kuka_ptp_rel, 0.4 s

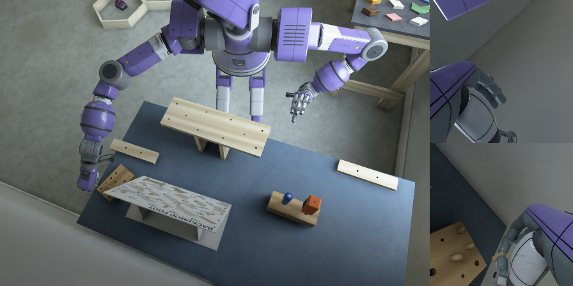R joints 96 62 -87 55 67 -37 13, 592 -573 85, -5 -25 -97, 98 -19 0, 0, tips 17 36 106, 19 54 108, 6 45 63, -11 43 55. L joints -18 77 -34 128 -128 -89 135, 282 231 234, 97 -25 -2, 2 15 -99, 45, tips 15 -17 124, 21 -76 125, 4 -77 125, -13 -76 122. Torso joints 423. Base. Camera 846 58 1194, -40 -11 -91, -11 99 -8

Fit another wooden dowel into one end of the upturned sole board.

R: PTP_REL {A1 3.99, A2 3.96, A3 2.21, A4 6.30, A5 1.16, A6 -5.57, A7 -4.10}
R: GRIP(0.4)
L: GRIP(44.7)
